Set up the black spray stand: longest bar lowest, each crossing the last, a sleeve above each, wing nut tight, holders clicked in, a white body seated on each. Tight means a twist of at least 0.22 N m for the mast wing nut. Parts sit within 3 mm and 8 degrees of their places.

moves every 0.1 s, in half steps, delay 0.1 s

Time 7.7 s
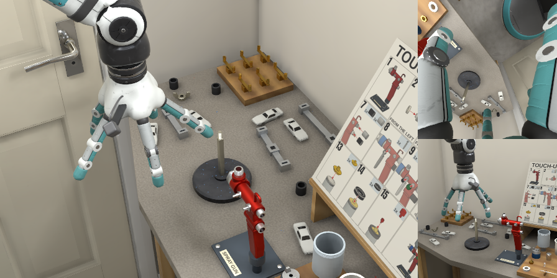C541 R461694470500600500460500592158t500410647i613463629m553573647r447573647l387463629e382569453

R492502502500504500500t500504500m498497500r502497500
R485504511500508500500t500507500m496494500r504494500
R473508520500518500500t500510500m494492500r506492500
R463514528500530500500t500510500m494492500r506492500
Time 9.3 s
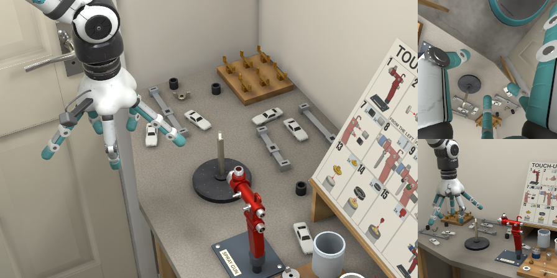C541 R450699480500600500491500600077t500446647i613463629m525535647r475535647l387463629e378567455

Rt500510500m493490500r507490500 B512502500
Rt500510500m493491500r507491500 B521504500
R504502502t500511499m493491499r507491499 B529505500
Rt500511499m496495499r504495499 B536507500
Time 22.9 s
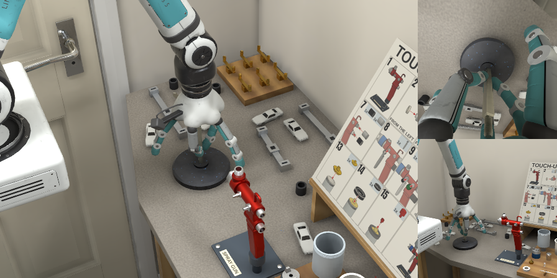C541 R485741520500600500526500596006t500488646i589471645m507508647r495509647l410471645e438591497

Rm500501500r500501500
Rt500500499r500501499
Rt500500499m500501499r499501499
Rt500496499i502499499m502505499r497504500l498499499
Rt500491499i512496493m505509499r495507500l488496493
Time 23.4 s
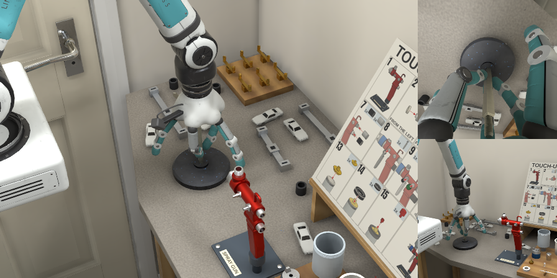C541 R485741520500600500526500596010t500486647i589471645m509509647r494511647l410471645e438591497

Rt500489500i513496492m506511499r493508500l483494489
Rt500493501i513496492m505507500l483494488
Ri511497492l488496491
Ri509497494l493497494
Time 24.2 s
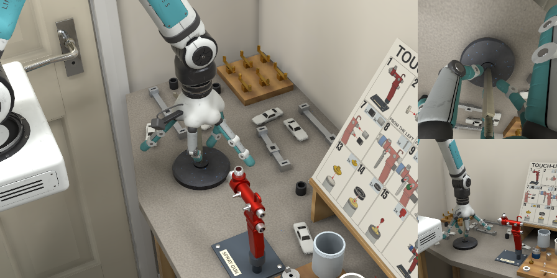C541 R485741520500600500526500596033t500475647i610464632m515520646r486520646l388464630e438591497

R498468498i502499498
R500450496
R498430496
R498410498500502500500
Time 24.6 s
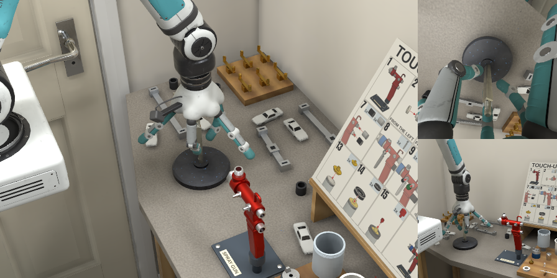C541 R485733520500600500526500596033t500475647i612463630m515520646r486520646l388463629e430586493

R504396496504514500500
R512392491510532497500
R535420482516548497500
R566468470520556499500
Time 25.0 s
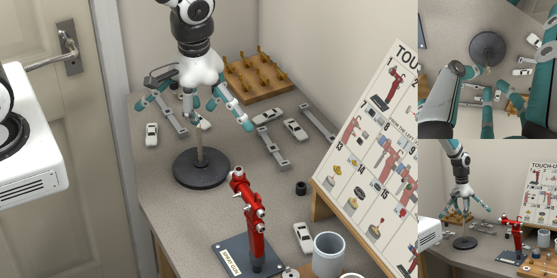C541 R487711519503600505542494591033t500475647i613463629m515520646r486520646l387463629e416580485

R590514463522558501500
R594544463520554503500
R588558463516542503500
R584564465508522500500
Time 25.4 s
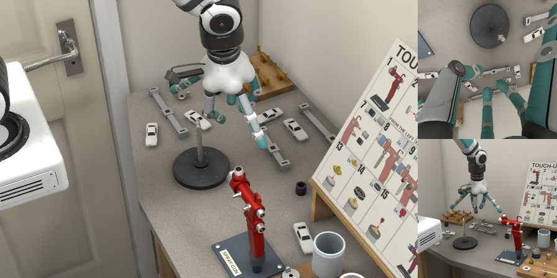C541 R506715512506598519575483564033t500475647i613463629m515520646r486520646l387463629e432585484

R563574473504508498500
R527590486
R504590496
R496576498
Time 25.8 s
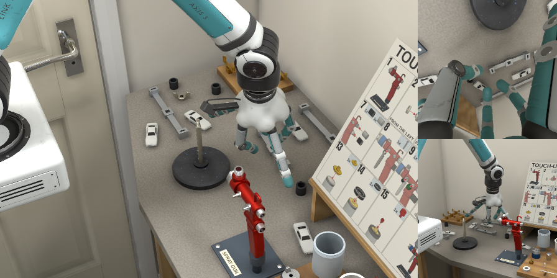C541 R517733508507597522579482558033t500475647i613463629m515520646r486520647l387463629e448595485

R496556500
R498536500
R498518498
hold
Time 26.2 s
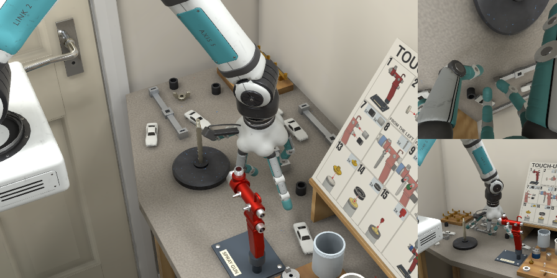C541 R517744508507597521579481559033t500475647i613463629m515520646r486520647l387463629e454600486

hold
hold
R504500492
R509502481
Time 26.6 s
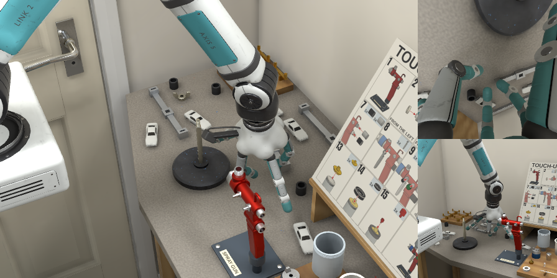C541 R517744508508597521579481559033t500475647i613463629m515520646r486520647l387463629e454600485

R518504465
R525504453
R527506448
R525508451
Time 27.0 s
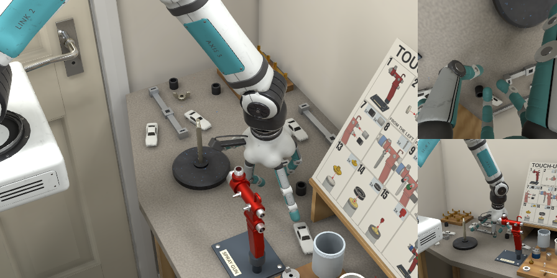C541 R521745500507597521579481559033t500475647i613463629m515520646r486520647l387463629e457602481

R516514465498500500500
R507518482
R502518494
R500512498
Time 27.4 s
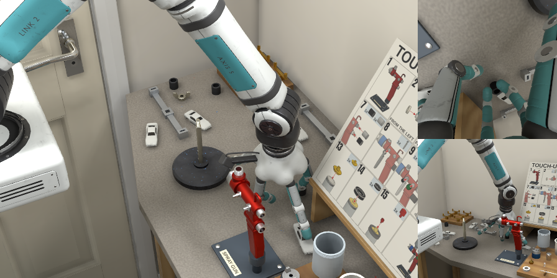C541 R525749493507598521579482559033t500475647i613463629m515520646r486520647l387463629e460606479

hold
hold
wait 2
R500500500
R498502500
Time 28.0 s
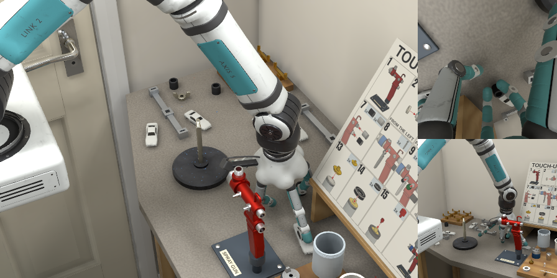C541 R525750493507598521579482559033t500475647i613463629m515520646r486520647l387463629e461606479

R496500502
R492498508
R489498517
R485498523
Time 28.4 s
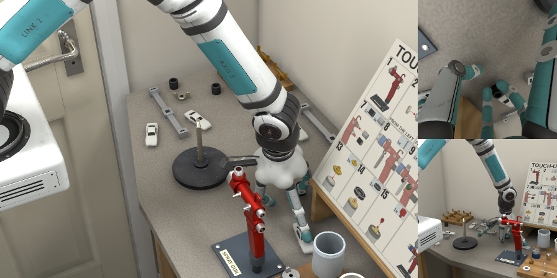C541 R524751495507598520579482559033t500475647i613463629m515520646r486520647l387463629e461606480

R482500529
R480500531
R480498533
R480498533
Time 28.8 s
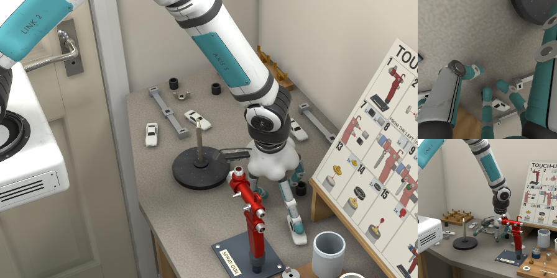C541 R520751501508598520579482559033t500475647i613463629m515520646r486520647l387463629e459604484

R478498533
R480498531
R480498533
R480500533
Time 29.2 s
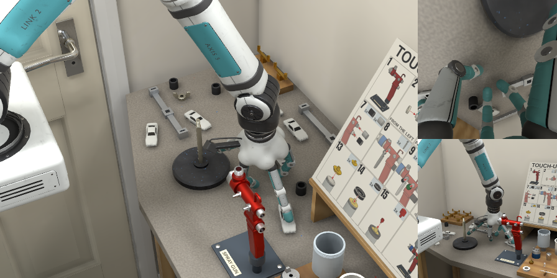C541 R516751509508598520579482559033t500475647i613463629m515520646r486520647l387463629e457603488

R482500529
R483498525
R487498519
R493498510
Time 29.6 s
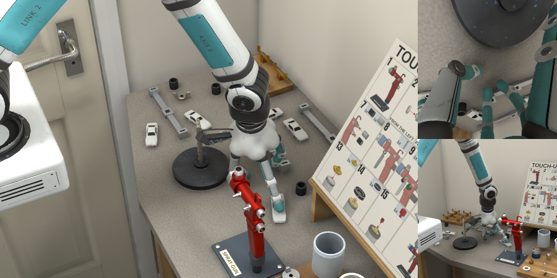C541 R513751515507598520579482559033t500475647i613463629m515520646r486520647l387463628e456602491

R496492502l501501501
R500486498
R500476496
R500470496
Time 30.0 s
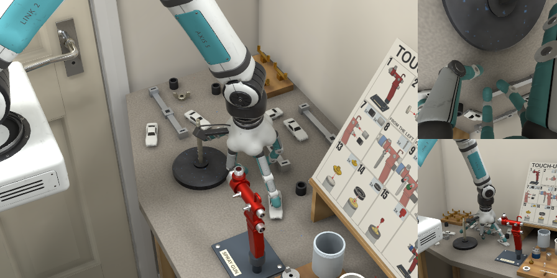C541 R512749516507598520579482559033t500475647i613463629m515520646r486520647l388464630e454601490

R498474498
R498484498
R498492498
hold
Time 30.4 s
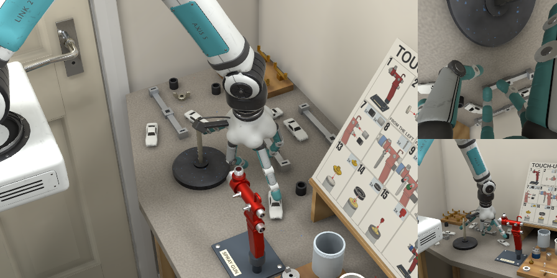C541 R512744516507598521579482559033t500475647i613463629m515520646r486520647l388464630e452599490

hold
hold
R500490500
R502482504
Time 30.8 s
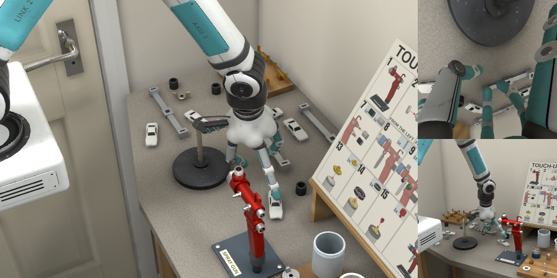C541 R512743516507598521579482559033t500475647i613463629m515520646r486520647l388464630e451598490

R513484521502494500500
R526492541506484502500
R539494558510474503500l500499500
R546494572512464505500
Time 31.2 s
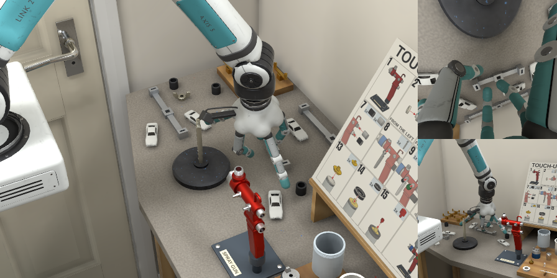C541 R518741524503597525572480566033t500475647i613463629m515520646r486520647l387464629e454601492

R553494581516454503500
R557494585522450501500
R555492583522454501500
R550492575520460501500
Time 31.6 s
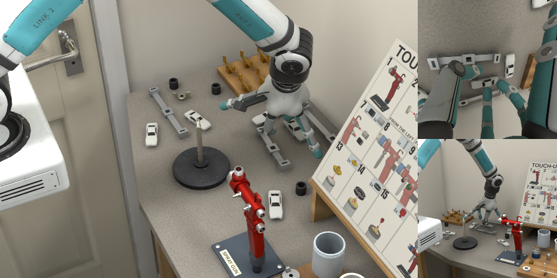C541 R529740543490593536546472584033t500475647i613463629m515520646r486520647l388463629e463613498

R541494562518470499500
R531496548514480497500
R520496533508488498500
R511496519
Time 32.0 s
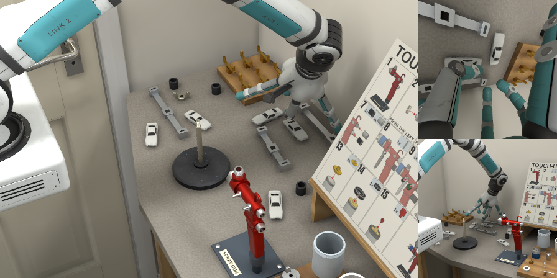C541 R536739555484589542530464588033t500475647i613463629m515520646r486520647l388463629e469623502

R504498508504498500500
hold
hold
hold
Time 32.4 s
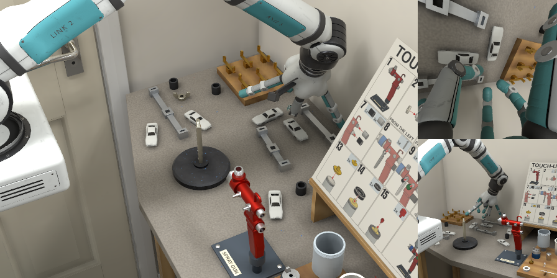C541 R537739556483588544529462588033t500475647i613463629m515520646r486520647l388463629e469624502

R500504498
R500512498
R500522498
R498526498
R498524498
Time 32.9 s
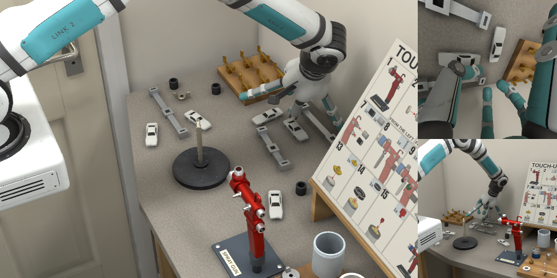C541 R537743556483588544529462588033t500475647i613463629m515520646r486520647l388463629e471627502

R498516498
R492506494
R483500489
R477496481
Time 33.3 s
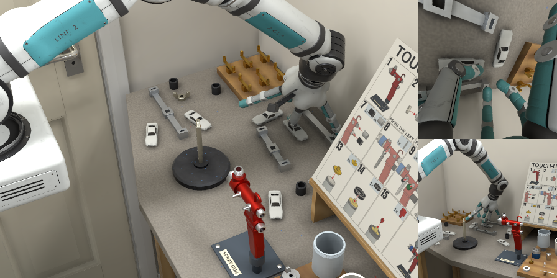C541 R536746556483588544529462588033t500475647i613463629m515520646r486520647l387463629e471627502

R473496477l501501501
R473498479
R481498487l500500499
R492494494l499499498
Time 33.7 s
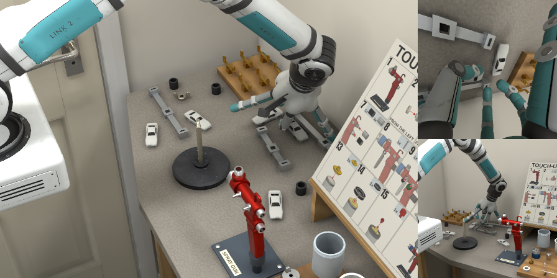C541 R531746552484588544529462588033t500475647i613463629m515520646r486520647l388464630e469622501

R500486500l498499498
R502472500
R500464498
R498470498l501500501
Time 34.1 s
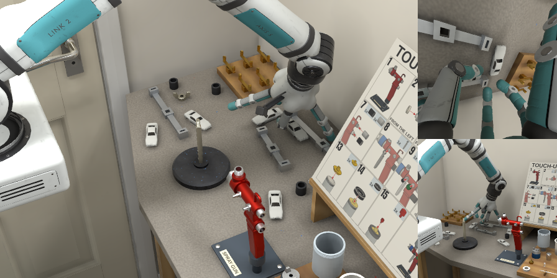C541 R531743552483588544529462588033t500475647i613463629m515520646r486520647l386463628e468621500

R498480498
R500488498
hold
hold
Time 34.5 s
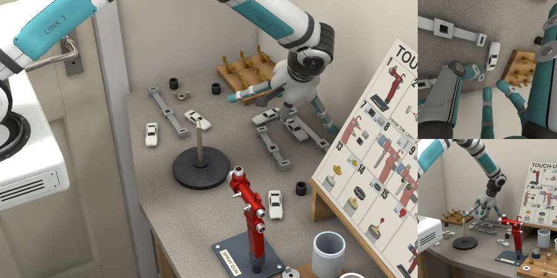C541 R531739552483588544529462588033t500475647i613463629m515520646r486520647l387463629e467618500

hold
R504500494496504500500
R511502487494510502500
R521504481488520505500
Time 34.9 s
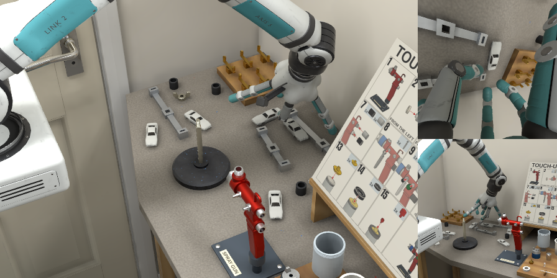C541 R532739551484589542533464587033t500475647i613463629m515520646r486520647l387463629e467619500

R531504472478530507500
R538506466470544508500
R542506464466554508500
R542508462464560506500
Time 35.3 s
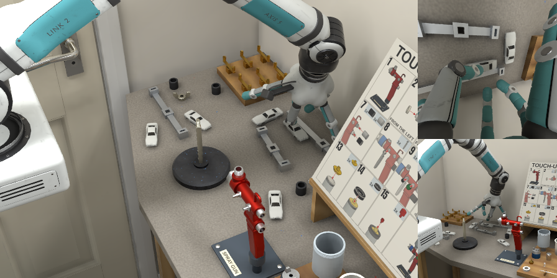C541 R541741543489596528561484578033t500475647i613463629m515520646r486520647l387463629e469621501

R542508462466560502500
R540508466472550500500
R534508470478538499500
R523508479486524499500
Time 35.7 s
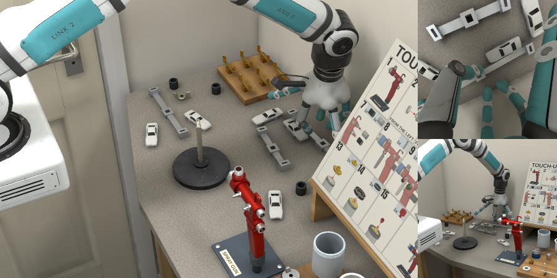C541 R550743536495599509586499551033t500475647i613463629m515520646r486520647l387463629e471627502

R511508487494512498500
hold
hold
hold
R496508498
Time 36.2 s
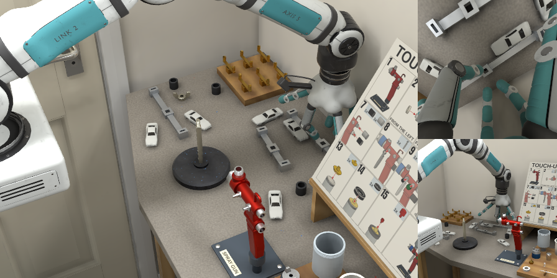C541 R552745534496600507588500547033t500475647i613463629m515520646r486520647l387463629e472628502

R496518498
R498530498
R500534500
R498530498
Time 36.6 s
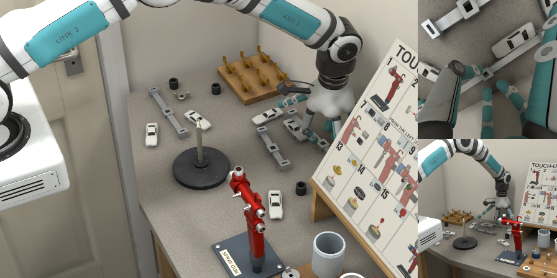C541 R551750534496600507588500547033t500475647i613463629m515520646r486520647l387463629e473632503

R498520498
hold
R498502498
Rr499501501
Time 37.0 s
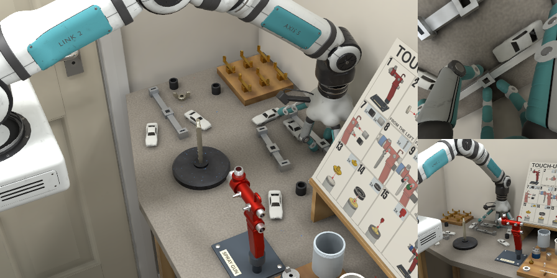C541 R551753534496600507588500547032t500475647i613463629m515520646r486519646l387463629e474633503

hold
Rt500502500m499500501r500500501
Rt500506500m497497501r502497501
Rm497496500
Rt500506500m496495500r503496501
Rt500500499m496495499r503496500
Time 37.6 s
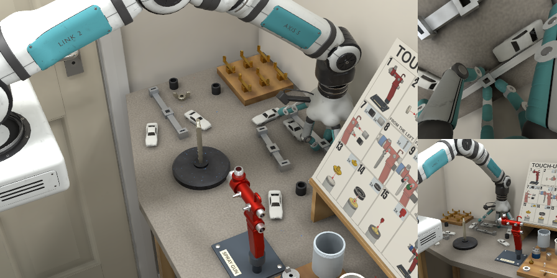C541 R552753534497600507588500547024t500480647i613463629m512517647r488516647l387463629e474633503

Rm497495500r499500500
Rt500505498m499497499r502498499
Rt500511496i498501502m498496497r503496497l504501504
Rt500514494i494502505m496494495r505493496l506502505
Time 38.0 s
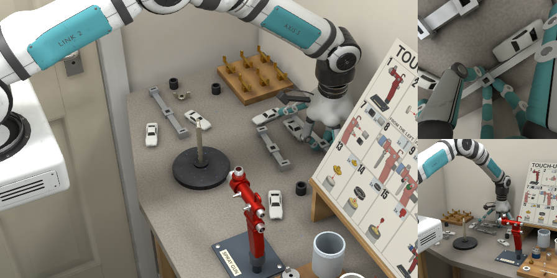C541 R551753534497600507588500547021t500481647i613463629m510515647r489515646l388463630e474633503

Rt500513494i493503506m496492495r504492496l506502505
Ri494502505r504491496l506502505
Ri494502505l506502505
Ri494502505m497491495r503491496l506502505
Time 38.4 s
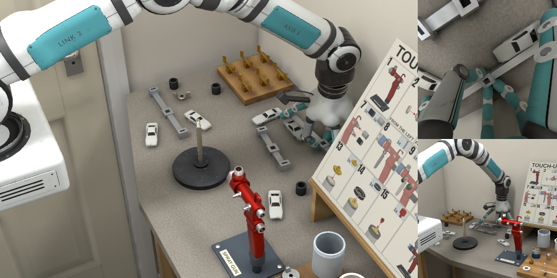C541 R551753534496600507588500547020t500482647i605466636m509515646r490515646l395466636e474633503

Ri494502504l506502504
Ri495501503l506502504
R498500498
R498492498i496501503m498491496l505502503
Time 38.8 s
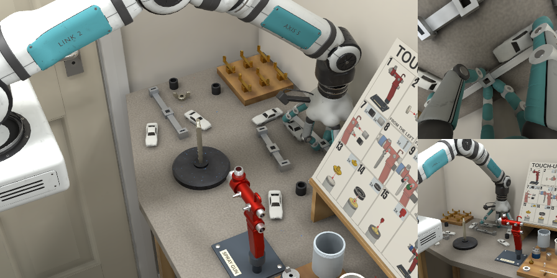C541 R551753534496600507588500547020t500482647i598468641m509515646r490515646l402468641e474633503

R496480498i495502503r502491496
R492462498i497501502
R484446495500504500500i501500499l503501501
R461436490500508500500i500500499r502491496l503501501
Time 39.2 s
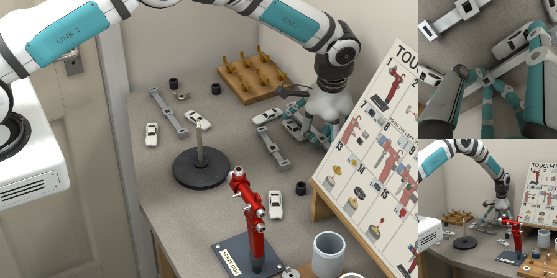C541 R550747534496600507589500546020t500482647i595469643m510515646r490515646l406470643e471627502

R439432485500510500500
R421438482500512500500i497501501l503501501
R413446481500512500500i495502502m498491496
R409450479500514500500
